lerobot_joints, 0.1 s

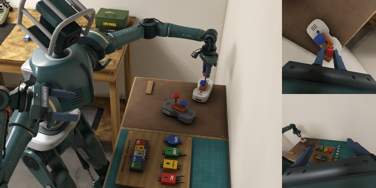R joints 25 69 59 139 -64 90 20, 260 -280 461, 79 54 -29, 58 -81 8, 110. L joints 88 66 -89 60 -90 88 -149, 491 556 118, 1 0 -100, -60 80 -1, 28. Torso joints 412. Base. Camera 774 -985 1162, -30 73 -61, 92 39 1
{"right_j1.pos": 24.6, "right_j2.pos": 68.8, "right_j3.pos": 59.0, "right_j4.pos": 139.0, "right_j5.pos": -63.9, "right_j6.pos": 90.1, "right_j7.pos": 20.5, "right_grip.pos": 100, "left_j1.pos": 87.9, "left_j2.pos": 66.3, "left_j3.pos": -88.9, "left_j4.pos": 60.1, "left_j5.pos": -90.2, "left_j6.pos": 88.3, "left_j7.pos": -149.3, "left_grip.pos": 25, "t1.pos": 412.0, "forward.pos": 0.0, "left.pos": 0.0, "turn_left.pos": 0.0}

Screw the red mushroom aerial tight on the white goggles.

{"right_j1.pos": 24.5, "right_j2.pos": 69.1, "right_j3.pos": 58.7, "right_j4.pos": 139.0, "right_j5.pos": -64.1, "right_j6.pos": 89.8, "right_j7.pos": 20.5, "right_grip.pos": 100, "left_j1.pos": 87.3, "left_j2.pos": 65.7, "left_j3.pos": -88.9, "left_j4.pos": 58.9, "left_j5.pos": -89.8, "left_j6.pos": 88.1, "left_j7.pos": -153.2, "left_grip.pos": 20, "t1.pos": 411.6, "forward.pos": 0.0, "left.pos": -0.1, "turn_left.pos": 0.0}
